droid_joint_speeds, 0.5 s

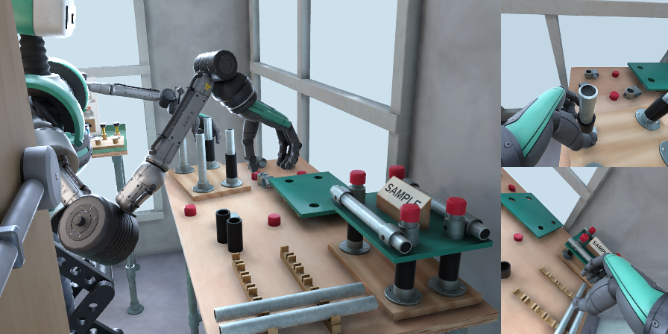R joints 37 56 4 115 64 -101 13, 463 -350 282, 0 0 -100, 99 16 0, 44, tips 15 18 125, 21 77 126, 3 76 126, -13 77 122, -28 79 109. L joints 31 88 -40 86 127 -37 0, 509 455 116, 11 -59 -80, -98 -22 3, 34, tips 15 -13 124, 15 -80 126, 6 -43 73, -10 -39 64, -22 -40 58. Torso joints 293. Base. Camera 183 -1182 566, 27 91 -32, 96 -29 -3

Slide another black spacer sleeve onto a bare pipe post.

[0.00, 0.00, 0.00, 0.00, 0.00, 0.00, 0.00, 0.54, 0.000, 0.000, 0.000, 0.000, 0.000, 0.000, 0.000, 0.000, 0.000, 0.000, 0.000, 0.000, 0.000, 0.000, 0.000, 0.09, 0.11, 0.10, 0.08, -0.08, -0.15, 0.20, 0.65, 0.000, 0.000, 0.000, 0.000, 0.000, 0.000, 0.000, 0.000, 0.000, 0.000, -0.002, 0.003, 0.002, 0.002, 0.002, 0.000, 0.000, 0.000, 0.000]
